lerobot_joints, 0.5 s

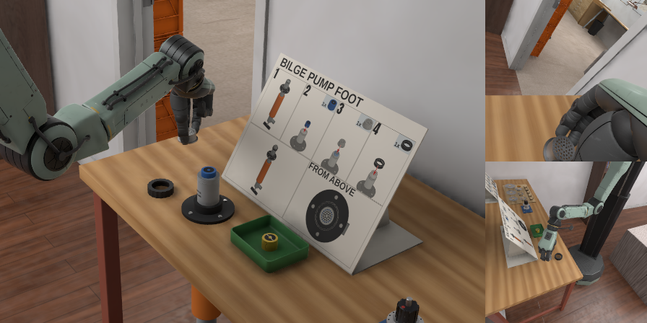R joints 20 18 87 19 -70 -30, 682 -128 106, 5 1 -100, 99 17 5, 29, tips 20 31 149, 30 79 150, 8 78 150, -13 50 71. Torso joints 779. Base. Camera -750 -735 918, 82 28 -50, 33 -94 3
{"j1.pos": 19.7, "j2.pos": 18.2, "j3.pos": 86.6, "j4.pos": 19.3, "j5.pos": -70.0, "j6.pos": -30.2, "grip.pos": 25, "thumb_x.pos": 19.7, "thumb_y.pos": 30.6, "thumb_z.pos": 148.7, "index_x.pos": 30.4, "index_y.pos": 79.0, "index_z.pos": 150.1, "middle_x.pos": 8.1, "middle_y.pos": 78.3, "middle_z.pos": 150.2, "ring_x.pos": -13.3, "ring_y.pos": 49.6, "ring_z.pos": 71.1, "t1.pos": 778.8, "forward.pos": 0.0, "left.pos": 0.0, "turn_left.pos": 0.0}

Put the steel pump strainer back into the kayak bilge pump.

{"j1.pos": 29.7, "j2.pos": 13.7, "j3.pos": 99.7, "j4.pos": 24.0, "j5.pos": -81.8, "j6.pos": -36.0, "grip.pos": 12, "thumb_x.pos": 20.6, "thumb_y.pos": 44.6, "thumb_z.pos": 145.6, "index_x.pos": 30.3, "index_y.pos": 73.0, "index_z.pos": 148.1, "middle_x.pos": 7.9, "middle_y.pos": 72.4, "middle_z.pos": 148.2, "ring_x.pos": -13.3, "ring_y.pos": 51.5, "ring_z.pos": 67.4, "t1.pos": 778.8, "forward.pos": 0.0, "left.pos": 0.0, "turn_left.pos": 0.0}
